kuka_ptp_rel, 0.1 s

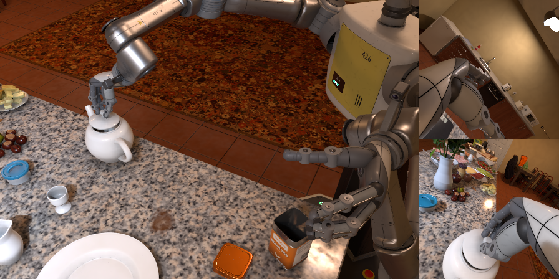R joints 100 32 -90 54 -115 84 -78, 825 -133 164, 20 0 -98, 56 -82 11, 10, tips 16 37 134, 25 62 135, 6 65 136, -11 59 131. L joints 27 44 13 143 2 -94 123, 547 456 403, 98 -19 0, -19 -98 1, 104, tips 9 10 133, 25 -112 135, 7 -113 135, -11 -113 131. Torso joints 705. Camera 758 734 764, -21 -73 -66, -96 28 -1

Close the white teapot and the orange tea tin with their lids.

R: PTP_REL {A1 -0.12, A2 -0.53, A3 0.01, A4 -1.07, A5 0.27, A6 0.24, A7 -1.02}
R: GRIP(0.0)
R: SET_thumb({thumb_x 0.0, thumb_y -0.1, thumb_z -0.9})
L: PTP_REL {A1 0.03, A2 0.02, A3 -0.02, A4 0.04, A5 -0.01, A6 -0.06, A7 0.01}
